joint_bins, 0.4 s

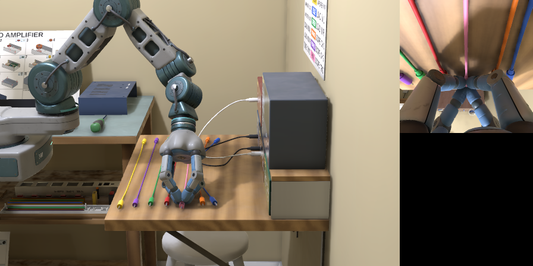R joints -1 13 35 111 39 20 16, 570 -270 22, 0 -60 -80, 70 -57 43, 3, tips 0 -13 154, 13 0 154, 0 9 152, -8 0 152. Torso joints 551. Base. Camera 670 -1697 604, -4 96 -29, 100 3 -2

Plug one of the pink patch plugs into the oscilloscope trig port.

128 128 115 128 131 138 119 0 128 120 134 138 128 138 128 139 138 117 128 138 128 128 128 128
